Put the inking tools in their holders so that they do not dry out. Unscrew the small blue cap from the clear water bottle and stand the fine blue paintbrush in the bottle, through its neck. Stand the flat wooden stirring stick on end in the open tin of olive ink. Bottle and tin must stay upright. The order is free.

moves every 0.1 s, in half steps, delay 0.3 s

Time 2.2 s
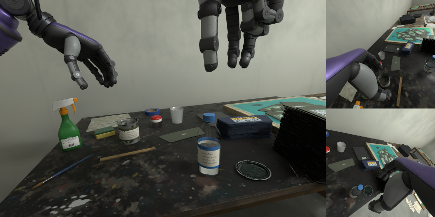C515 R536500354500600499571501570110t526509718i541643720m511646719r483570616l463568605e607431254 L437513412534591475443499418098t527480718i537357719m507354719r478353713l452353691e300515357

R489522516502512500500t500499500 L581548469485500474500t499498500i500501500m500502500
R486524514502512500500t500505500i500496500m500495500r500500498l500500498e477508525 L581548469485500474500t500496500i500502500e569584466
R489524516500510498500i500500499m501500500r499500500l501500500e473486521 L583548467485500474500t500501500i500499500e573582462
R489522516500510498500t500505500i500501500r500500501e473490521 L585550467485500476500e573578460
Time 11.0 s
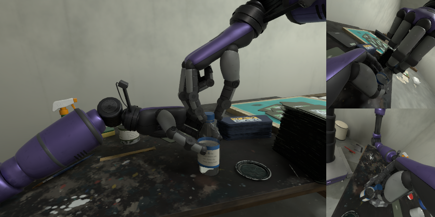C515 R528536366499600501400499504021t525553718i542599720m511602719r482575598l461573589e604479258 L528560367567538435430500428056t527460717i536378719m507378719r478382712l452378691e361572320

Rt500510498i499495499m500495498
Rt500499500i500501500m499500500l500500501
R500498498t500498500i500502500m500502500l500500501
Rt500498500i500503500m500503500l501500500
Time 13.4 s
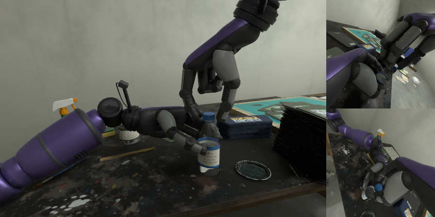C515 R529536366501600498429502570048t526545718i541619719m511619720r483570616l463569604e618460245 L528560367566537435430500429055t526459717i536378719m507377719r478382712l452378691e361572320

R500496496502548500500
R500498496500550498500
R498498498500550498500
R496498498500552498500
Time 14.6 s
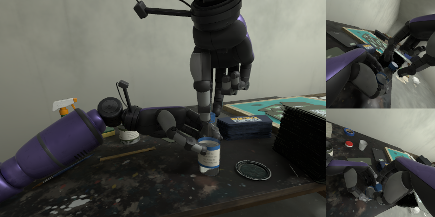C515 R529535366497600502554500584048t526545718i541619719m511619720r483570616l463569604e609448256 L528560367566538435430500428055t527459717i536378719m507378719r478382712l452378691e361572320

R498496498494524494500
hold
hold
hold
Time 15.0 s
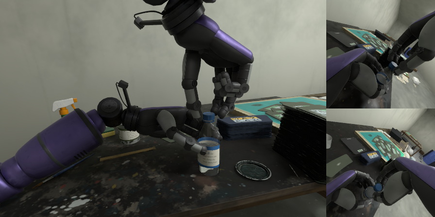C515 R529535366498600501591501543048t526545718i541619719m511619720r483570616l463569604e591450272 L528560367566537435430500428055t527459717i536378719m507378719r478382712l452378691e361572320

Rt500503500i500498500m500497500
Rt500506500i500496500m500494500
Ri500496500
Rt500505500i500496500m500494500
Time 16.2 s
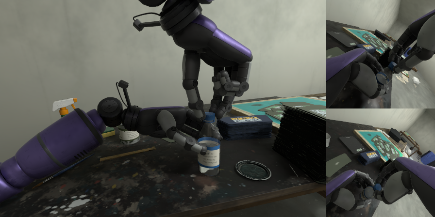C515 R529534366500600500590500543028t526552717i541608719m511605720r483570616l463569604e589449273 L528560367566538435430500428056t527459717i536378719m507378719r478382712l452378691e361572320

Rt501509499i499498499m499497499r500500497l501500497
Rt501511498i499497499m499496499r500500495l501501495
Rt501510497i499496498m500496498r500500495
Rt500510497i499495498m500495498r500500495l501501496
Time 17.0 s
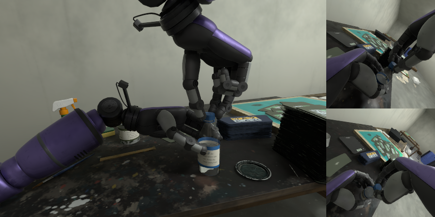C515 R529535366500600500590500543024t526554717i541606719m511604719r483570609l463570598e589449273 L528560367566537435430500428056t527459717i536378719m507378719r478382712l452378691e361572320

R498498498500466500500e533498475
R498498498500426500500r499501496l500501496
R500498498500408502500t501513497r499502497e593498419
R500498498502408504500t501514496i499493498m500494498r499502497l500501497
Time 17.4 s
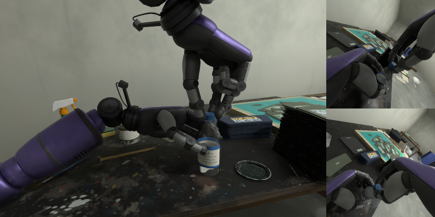C515 R529534366500600500588500547024t526554718i541605719m511603719r483571603l462572593e590449273 L528560367566537435430500428056t527460717i536378719m507378719r478382712l452378691e361572320

R498496498504414506500t501516496i499492498r500502498e587518411
R498498496504422506500r500503498
R500498496504428506500t501515496m499493497e556514434
R500498498504436506500e540506449 Le516494507
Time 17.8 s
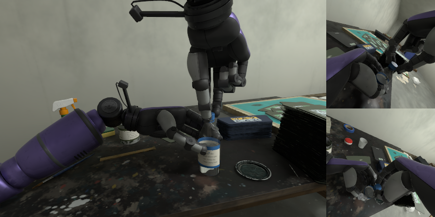C515 R529534366502600498539501592023t526555717i541605719m511603719r482573599l462573589e605446259 L528560367567537435430500428056t527460717i536378719m507378719r478382712l452378691e361572320

R500498498502446506500
R500498496502450506500
R500502496502452506500
R500498498502452506500
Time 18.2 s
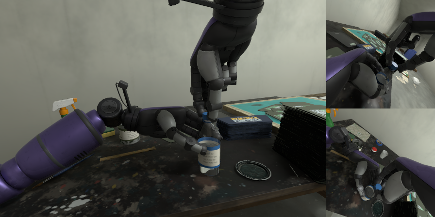C515 R529534366503600498486502599023t526555717i542605720m510603719r483575598l462573589e616444246 L528560367567537435430500428056t526460717i536378719m507378719r478382712l452378691e362573320

R498498498502452506500e502540502
R498498498502454504500
R498498498502454502500e491574518
R498498498500450502500e479606531
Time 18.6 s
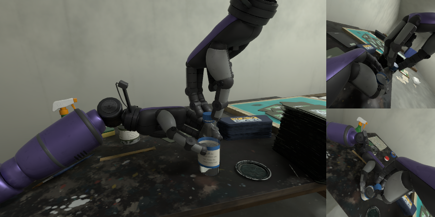C515 R529534366502600499450502586023t526555717i542605720m510603719r483575598l462573589e619448242 L528560367567538436430501428056t526460717i536378719m507378719r478382712l452378691e362572320

R498498498498448502500e463620543
R496498498498446502500e450614552
R496500498498440500500e432594566
R496500498496432498500
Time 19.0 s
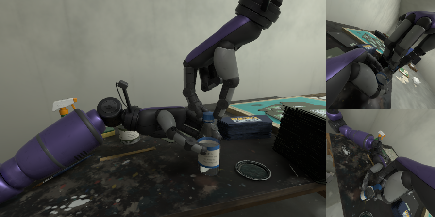C515 R529534366501600501420500561023t526555717i542605720m510603719r483575598l462573589e619460244 L528560367567538436430500428056t526460717i536378719m507378719r478382712l452378691e361572320

R496500498496432498500
R494492498496458496500
R496486496
hold
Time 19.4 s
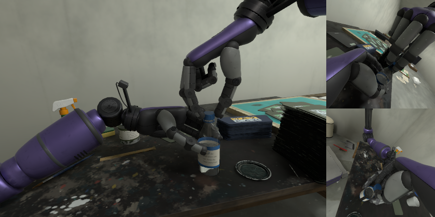C515 R529534366499600502401498515023t526555717i542605720m510603719r483575598l462573589e608478254 L528560367567538436430500428056t526460717i536378719m507378719r478382712l452378691e361572320

hold
Rt500510498i499494498m501495499
hold
R498494498500500500500m500495498 Lt501483497i500510498m501505499r500501500
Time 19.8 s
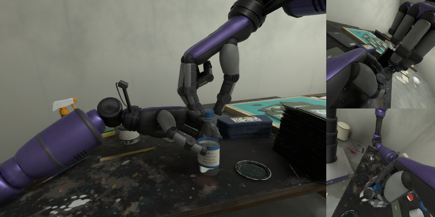C515 R528532366500600500400500503023t526555717i542605720m510603719r483575598l462573589e603476260 L528560367566538435430500428055t526459717i536378719m507378719r478382712l452378691e362572320

R498482498 Lt500494499i500504499m500502499r500501500
R500466502500502500500 Lt500501500i500499500m500499500r500499500l500499500
R501450524500512500500t502512497 Lt500502500i500498500m500498500r500498500l500497500
R502448550500524500500t502511497 Lt500502500i500497500m500497500r500496500l500496500
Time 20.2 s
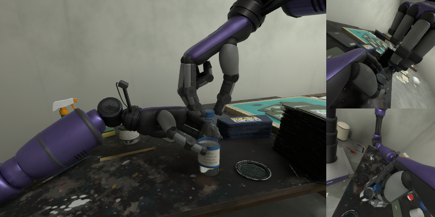C515 R528532366500600500400500504024t525554718i542604719m511603719r483575598l462573589e602476261 L528560367566538435430500428056t527460717i536378719m507377719r478382712l452378691e362572320

R504466578500530500500t502512497e459472541 Lt500503500i500496500m500496500r500495500l500495500
R507490594502530500500t501514496i498493497m500494497e446480552 Lt500511500i500487500m500489500r500483500l500485500
R509504600502530498500t501515496i498492497m500493497e436486554 Lt500516500i500483500m500484500r500482501l500480500
R507506600504530498500e432488552 Lt500512500i500487500r500483500
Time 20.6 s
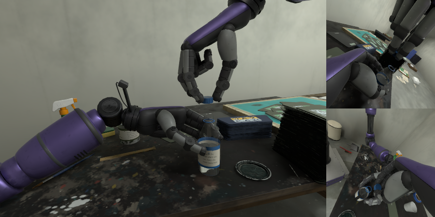C515 R529522373500600499401500516023t526554718i542605719m511603719r483575598l462573589e601471263 L528560367566538435430500428063t526464717i536374719m507374719r478379712l452375691e362572320

R505506600508532496500
R507510598508532496500 L496496500r500496500l500497500
R505524594508530496500e421490545 L482496515
R505542584510530496500e433484538 L463492533
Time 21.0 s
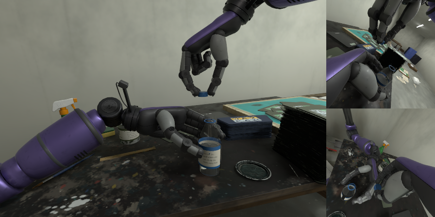C515 R531523396499600496407500537023t526554717i541605719m511603719r483575598l462573589e589466273 L528560367567538435430500428094t526478717i537358719m507358719r478359713l452355691e362572320

R504564564510532494500e457500523 L444486554
R505580542510532494500e482532507 L432480564500500502500
R505596520510532496500e514558488 L432472558510496512500
R502604506510530498500e529568477 L435462546519490519500
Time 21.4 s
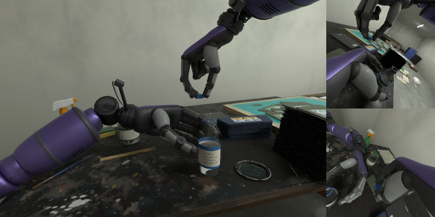C515 R532530415498600495418501557023t526555717i541605719m511603719r483575598l462573589e573461283 L523559372567538436430500428095t526479717i537357719m507357719r478356713l452353691e359571322

R500602496510526500500e523568481 L435456534523488525500
R498600494510520500500e510570486 L431460528525488527500
R496602494508510500500e486572498 L429464526523488527500
R498600494e466572505 L429470522521490527500
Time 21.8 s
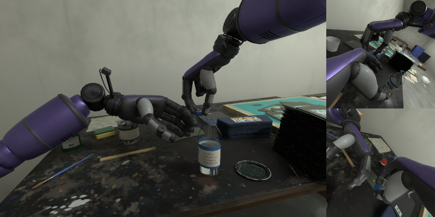C515 R533551420500600496433503574023t526554717i541605719m511603719r483575598l462573589e575467282 L508554384566549443435500424095t526479717i536357719m507357719r478356713l452353691e349566329

R498576494504500500500e460560509 L429470522519492527500
R498548494e464544509 L433472520517494527500
R500524494e468530509 L458482511511500518500
R498514494
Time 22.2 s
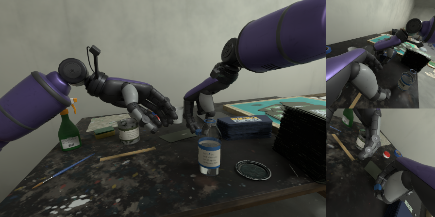C515 R533573420500600498438501579023t526554717i541605719m511603719r483575598l462573589e577478279 L492548391559571461445500416095t526479717i536357719m507357719r478356713l452353691e337558337

L500500500
R500500496t502510498i499495499m500495498
Rt502511497i499494499 L498496498500500500500
Rt502510498
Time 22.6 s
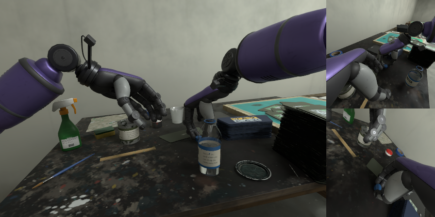C515 R533579420500600499438501579023t526555717i541605719m511603719r483575598l462573589e575483279 L485546394553579468447500415095t526479717i536357719m507357719r478356713l452353691e332552343

Ri499494498
Rt501512497i499493498
Lt500504501i499494501m500508497r500502499
Lt500516502i496486502m500532481r500527491l502512501
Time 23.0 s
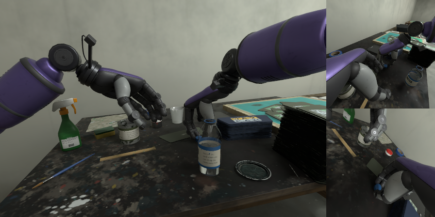C515 R533578420500600500438500579024t526554718i541605720m511603719r483575598l462573589e576483279 L484546394552579468447500415095t526479717i536357719m507357719r478356713l452353691e332552343

Lt501522502i493472500m502555451r502556465l507551489
Lt501526500i492473498m503554431r504566426l512576453
Lt500520498m504530436r504543422l508561422
Lt499516497i497489498r502515450l503523434
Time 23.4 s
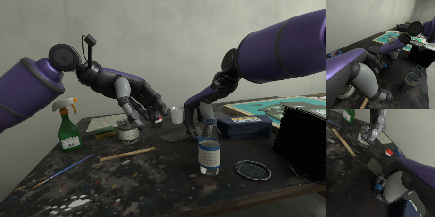C515 R533579420500600500438500579023t526554718i542605719m511603719r483575598l462573589e576483279 L484546394552579467447500415100t526490719i534346721m507381706r478375707l453361691e332552343

Lm501501486r501501483l500500465
Lm500500496r500500496l500497491
Rt501509497i499495498m500496498l499500500 Lt500493501i499503501r500499493l501500494
Rt500503499i500498499m500499499r501500500 Lt500485501i499511501
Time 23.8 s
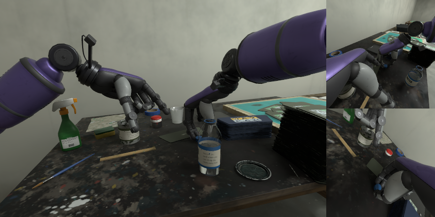C515 R533579420500600500438500579023t526554718i542605719m511603719r483575598l462573589e576483279 L484546394552579468447500415119t526517717i527319718m511424633r482431623l462433612e332552343

Rt500499500i500501500m500501500 Lt500487501i500512501
Rt500498500i500502500m500502500 Lt500491500i500512500
Rt500497500i500504500m500503500 Lt500495500i500511500
Rt500496500i500505500m500504500 Lt500496500i500512500
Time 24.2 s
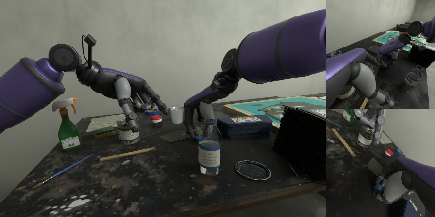C515 R533579420500600500438500579024t526554717i542605719m511604719r483575598l460573589e576483279 L484546394552579467447500415105t526507717i526328720m511424630r483430616l463432604e332552343

Rt500487500i500513500m500514500r499500505l500500505 Lt500493500i500512500
Rt500486500i499516500m500514500r500498506l502497508 Lt500489500i500511500
Rt501487500i499515500m500510500r500496512l502496511 Lt500489500i500512500
Ri499510500m500503500r499498507l502498505 Lt500489500i500512500
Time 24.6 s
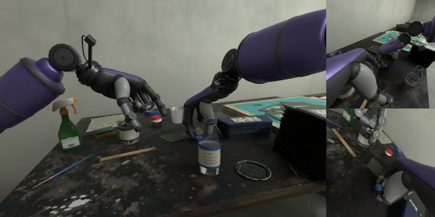C515 R533579420500600499438501579032t526551717i542609719m511608719r484575598l460573589e576483279 L484546394552579467447500415089t526499718i526344719m511424630r483430616l463432604e332552343

Rt500503500i500502500r499498510l501498508 Lt500489500i500512500
Rt500508500m500499500r499499506l501499504 Lt500490500i500512500
Rt500514499i500495500m499496499r500499500l501500500 Lt500490500i500512493
Rt501517497i500493499m499493498r500500495l501501495 Lt500490500i501512486
